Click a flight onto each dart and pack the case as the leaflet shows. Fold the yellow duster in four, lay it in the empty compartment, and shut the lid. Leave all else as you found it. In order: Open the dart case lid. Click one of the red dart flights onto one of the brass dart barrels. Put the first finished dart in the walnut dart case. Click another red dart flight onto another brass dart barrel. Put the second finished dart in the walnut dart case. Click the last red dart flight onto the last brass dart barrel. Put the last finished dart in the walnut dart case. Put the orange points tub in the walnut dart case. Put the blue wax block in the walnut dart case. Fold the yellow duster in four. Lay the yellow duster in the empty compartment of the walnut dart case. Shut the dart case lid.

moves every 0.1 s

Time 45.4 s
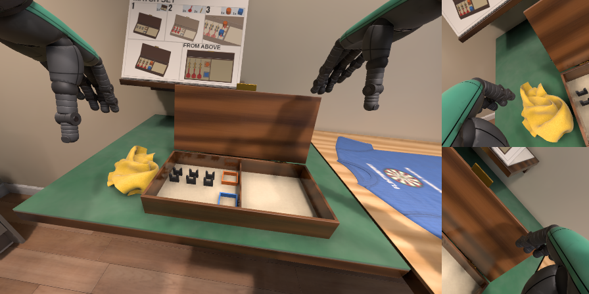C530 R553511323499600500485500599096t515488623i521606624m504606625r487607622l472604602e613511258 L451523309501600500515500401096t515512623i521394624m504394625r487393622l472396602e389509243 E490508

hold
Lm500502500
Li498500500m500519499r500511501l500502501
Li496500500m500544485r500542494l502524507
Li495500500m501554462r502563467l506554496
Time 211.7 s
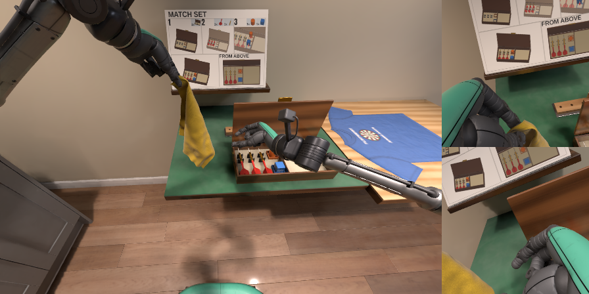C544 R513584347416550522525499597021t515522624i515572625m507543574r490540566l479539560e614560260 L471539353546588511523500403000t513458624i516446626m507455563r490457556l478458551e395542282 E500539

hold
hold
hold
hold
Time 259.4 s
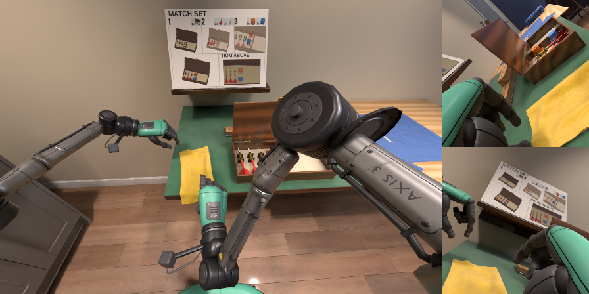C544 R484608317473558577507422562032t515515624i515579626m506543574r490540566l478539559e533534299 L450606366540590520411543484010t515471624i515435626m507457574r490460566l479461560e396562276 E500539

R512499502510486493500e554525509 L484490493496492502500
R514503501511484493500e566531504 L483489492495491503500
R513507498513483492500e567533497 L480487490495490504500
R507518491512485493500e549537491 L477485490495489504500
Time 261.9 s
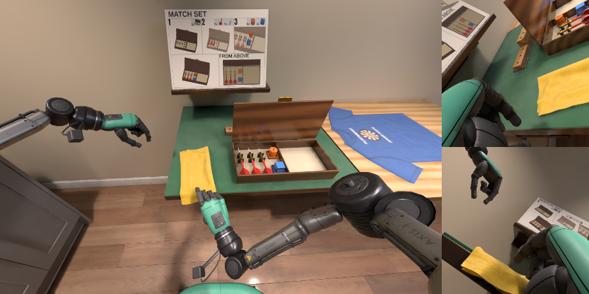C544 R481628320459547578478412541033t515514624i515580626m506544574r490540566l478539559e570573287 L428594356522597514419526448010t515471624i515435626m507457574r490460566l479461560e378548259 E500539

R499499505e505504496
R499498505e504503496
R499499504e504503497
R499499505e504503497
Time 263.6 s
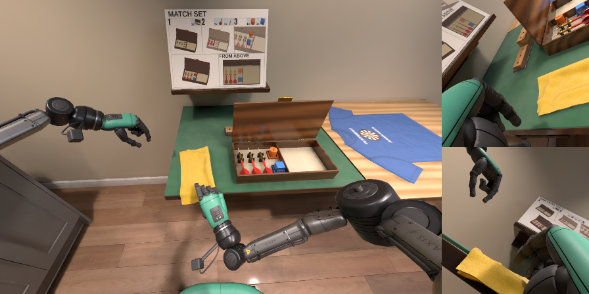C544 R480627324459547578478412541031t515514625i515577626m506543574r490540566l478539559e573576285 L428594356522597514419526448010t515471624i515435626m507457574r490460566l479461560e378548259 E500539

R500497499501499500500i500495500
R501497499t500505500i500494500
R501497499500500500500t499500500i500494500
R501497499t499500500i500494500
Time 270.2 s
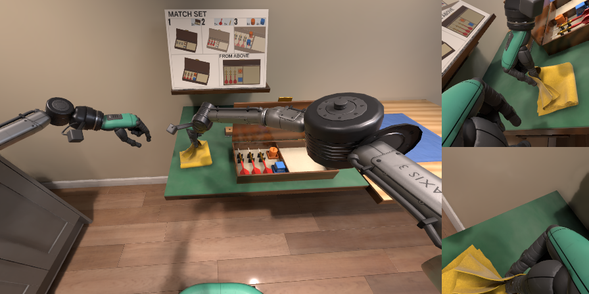C544 R471615374501600498453502588000t511541626i517551626m506545563r490543556l478542551e546539301 L428594356522597514419526447010t515471624i515435626m507457574r490460566l479461560e378548259 E500539

R497515514492500495500e460529489
R500512509495500497500e469520491
R500505504498500499500
Rt506525491i503478490
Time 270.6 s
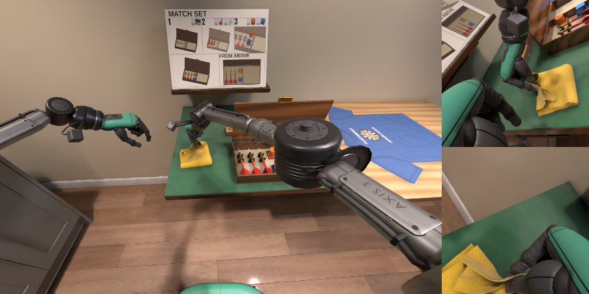C544 R471619377504599491452510587000t511541626i517551626m506545563r490543556l478542551e534547297 L428594356522597514419526448010t515471624i515435626m507457574r490460566l479461560e378548258 E500539

Rt505518495i502484494
R502500500t505517495i502485494
R501500500
hold
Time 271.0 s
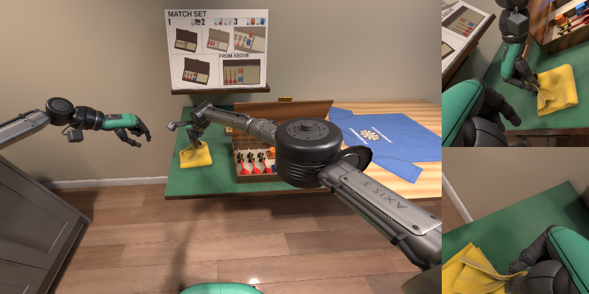C544 R471619377505599491452510587000t512540626i520551626m506545563r490543556l478542551e534547297 L428594356522597514419526447010t515471624i515435626m507457574r490460566l479461560e378548259 E500539

hold
hold
R500499500500507500500
R500499500500514500500e498501499
R499498500500518500500
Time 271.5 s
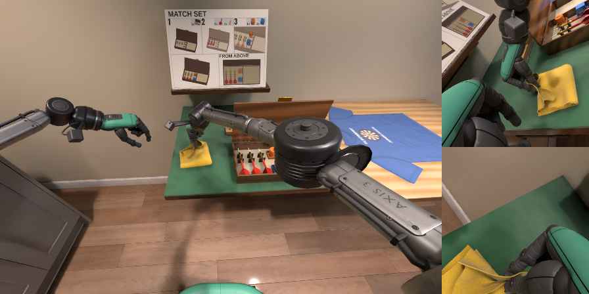C544 R471619377504599491461510592000t512540626i520551626m506545563r490543556l478542551e533547297 L428594356522597514419526448010t515471624i515435626m507457574r490460566l479461560e378548259 E500539

R499498501500521500500e491505496
R499498501500522500500
R500500500500522500500t504518494
R500498500501519500500t504517495
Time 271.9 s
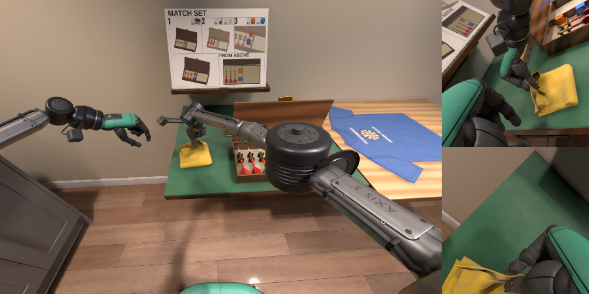C544 R471618377500599490492510599000t512540626i520551626m506545563r490543556l478542551e528548295 L428594356522597514419526448010t515471624i515435626m507457574r490460566l479461560e378548258 E500539

R500498500500515500500
R500499500500509500500
hold
hold
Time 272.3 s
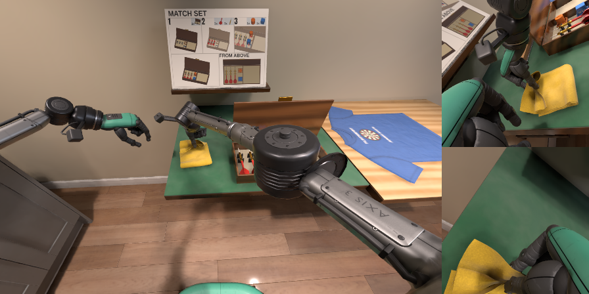C544 R471618377499600490507510599000t512540626i520551626m506545563r490543556l478542551e524548293 L428594356522597514419526448010t515471624i515435626m507457574r490460566l479461560e378548258 E500539

hold
hold
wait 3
R500499502501498500500t503515496i499487495m500500501
R500499504502496499500t503501499i498499499m500499504r500499502l501499502
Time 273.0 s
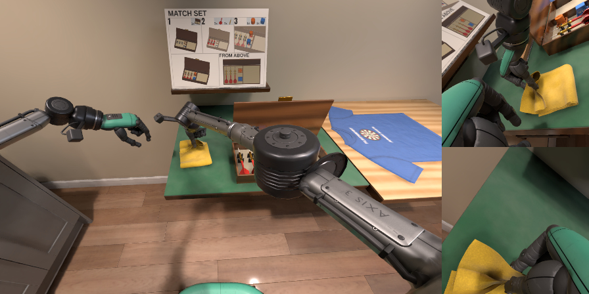C544 R471618378499600491505509600000t511540626i519551626m506545563r490543556l478542551e524548293 L428594356522597514419526448010t515471624i515435626m507457574r490460566l479461560e378548258 E500539

R500500504502495499500t503482500i497520501m500500507r500498507l501498505
R499500504503495500500t504475499i497529500m500499509r500498505
R498500507506493501500t502475498i497528498m500499508r500499503l500499503
R497501508509491501500t500487498i498514498m500500502r500500502l500500502e514506504
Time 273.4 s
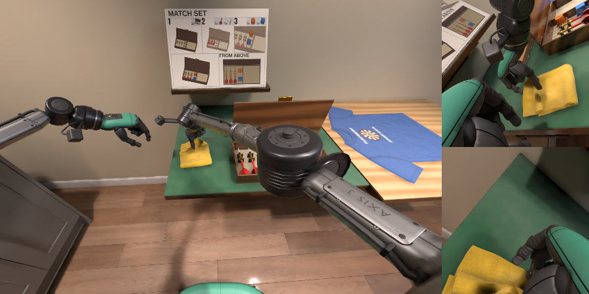C544 R470618380500600496497504600028t515518625i516577626m506544573r490541562l479540556e526549294 L428594356522597514419526448010t515471624i515435626m507457574r490460566l479461560e378548258 E500539

R496501509510490501500m500500502r500500502l500500502e515508503
R494501508510489501500r500500502e512508502
R489500505510489502500r500500502l500500502e509508502
R485499503509490502500i500499500r500500502
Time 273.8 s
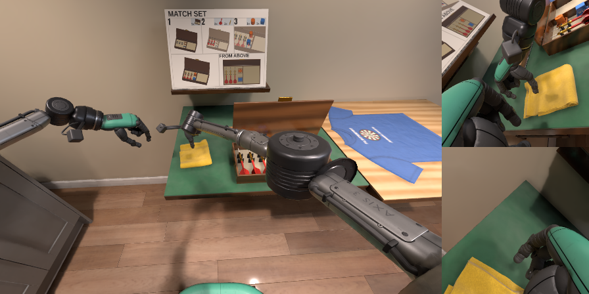C544 R466618384497599512479487597034t515513624i515581625m506544574r490541565l478540558e530552295 L428594356522597514419526448010t515471624i515435626m507457574r490460566l479461560e378548258 E500539

R481499501508490502500r500500502
R480499500508490502500
R479498499507490502500l501499501
R477497499505491502500
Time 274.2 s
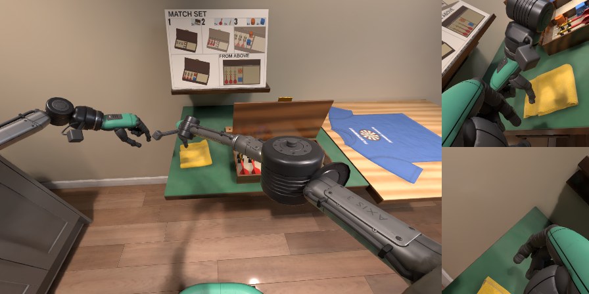C544 R457618385493597522466477591034t515513624i515580625m506544574r490540566l479539560e528554294 L428594356522597514419526447010t515471624i515435626m507457574r490460566l479461560e378548259 E500539

R478492498503494502500
R482487495501498501500
R493483490
R502481485e533497515
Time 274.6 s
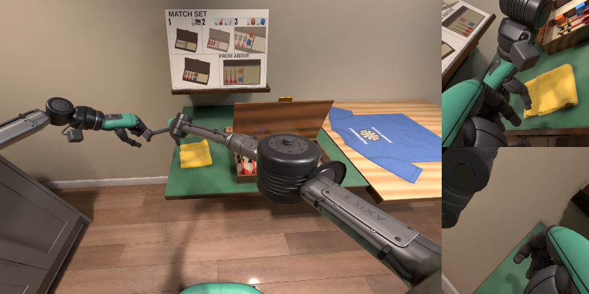C544 R452612382491597523463475589034t515513624i515580625m506544574r490540566l479539560e526552293 L428594356522597514419526448010t515471624i515435626m507457574r490460566l479461560e379548259 E500539

R513483481499502500500
R521489474498506500500
R527497469497508499500
R530503466496510499500
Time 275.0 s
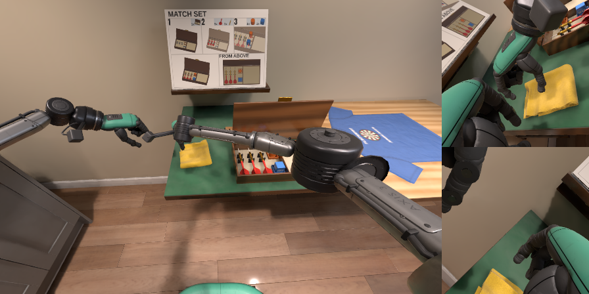C544 R460609370493597522471477593034t515513624i515580625m506544574r490540566l479539560e544553298 L428594356522597514419526448010t515471624i515435626m507457574r490460566l479461560e378548259 E500539

R531507467496510499500e534502502
R529510468496509499500e529502500
R525512471497507499500
R517515478498504499500
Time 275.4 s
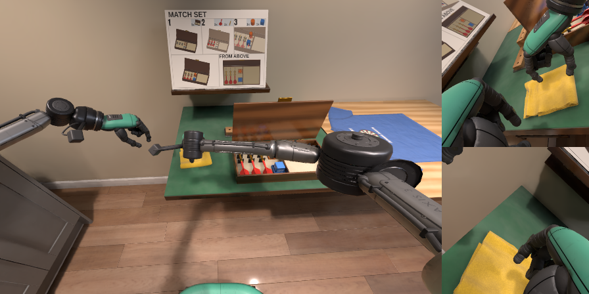C544 R471613358496598519482481596034t515513624i515580625m506544574r490540566l479539560e557555298 L428594356522597514419526448010t515471624i515435626m507457574r490460566l479461560e378548259 E500539

R510513485
R504507493
hold
hold
hold
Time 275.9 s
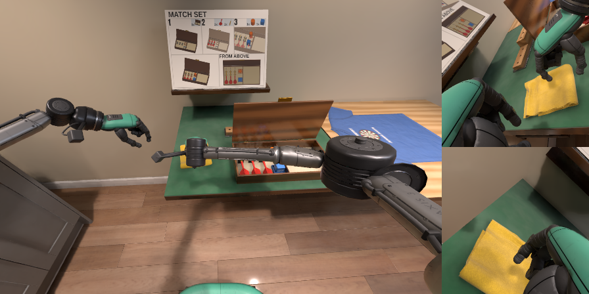C544 R473616355497598518482482597034t515513624i515580625m506544574r490540566l479539560e560556297 L428594356522597514419526448010t515471624i515435626m507457574r490460566l479461560e378548259 E500539

R500500500t500499500i500502500
R500502501499500500500
R500504502
R500505502499501499500
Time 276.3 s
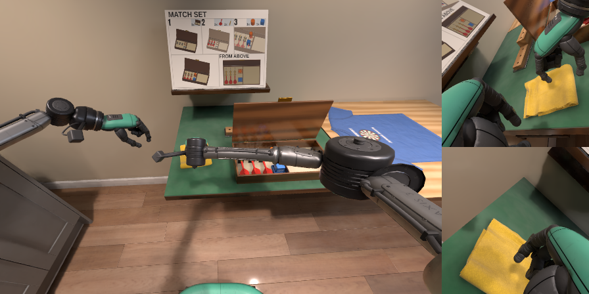C544 R473617356497598517482483597035t515512624i515582625m506544574r490540566l479539560e560557297 L428594356522597514419526448010t515471624i515435626m507457574r490460566l479461560e378548259 E500539

R500505502
R500505502
R500504502
R500504501
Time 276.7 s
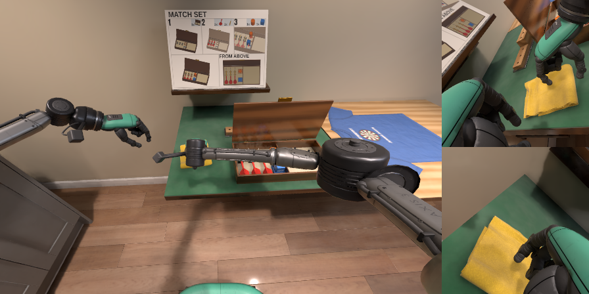C544 R473619356498599517483483597036t515512624i515582625m506544574r490540566l479539560e558558297 L428594356522597514419526448010t515471624i515435626m507457574r490460566l479461560e378548259 E500539

R500505500499500500500
R500505500
R500505500
R500505500
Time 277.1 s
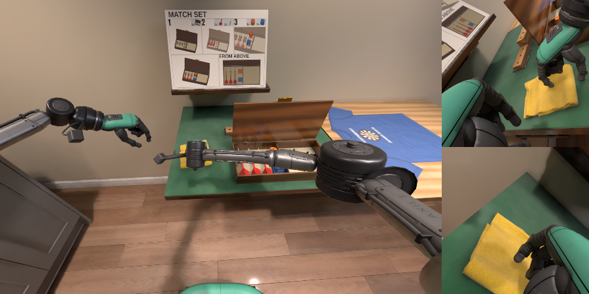C544 R473621356498599516483484597036t515512624i515582625m506544574r490540566l479539560e558559297 L428594356522597514419526448010t515471624i515435626m507457574r490460566l479461560e378548259 E500539

R500505500
R500505500
R500505499
R500505500
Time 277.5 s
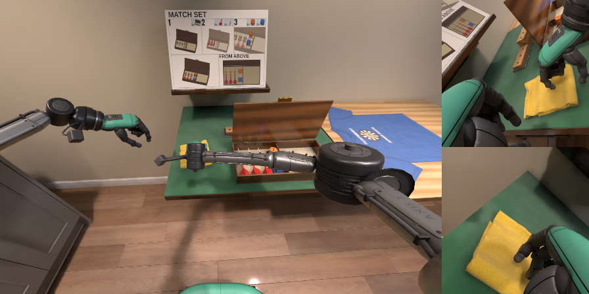C544 R473623356498599516483484597035t514513624i515582625m506544574r490540566l479539560e557560297 L428594356522597514419526448010t515471624i515435626m507457574r490460566l479461560e378548259 E500539

R500500500
hold
Rt501498500
hold
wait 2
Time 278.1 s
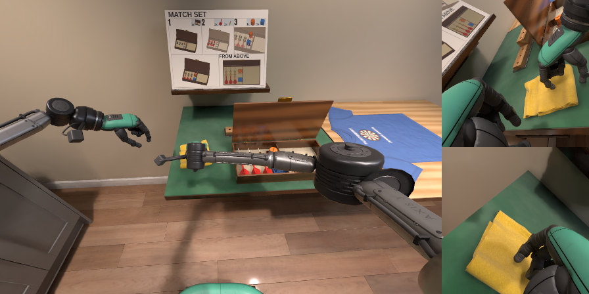C544 R473623356498599515483484597036t515512624i515582625m506544574r490540566l479539560e557560296 L428594356522597514419526448010t515471624i515435626m507457574r490460566l479461560e378548259 E500539

Rt500505500i500495500
R500500501
R500500503i500495500
R499499503t500504500i500495500
